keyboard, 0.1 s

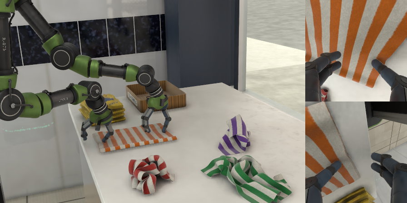R -269 613 1476, -34 89 30, -94 -32 -11, 60, tips 0 -39 146, 12 38 147, -12 38 147. L -19 616 1542, -14 96 -26, 87 24 43, 62, tips 0 41 146, 12 -39 146, -12 -38 147. Base. Camera 644, -2 30 95, 100 5 0

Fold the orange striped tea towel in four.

R> d13 r2 s3 k1 q1 l1 L> a8 r2 w7 i1 e1 l1
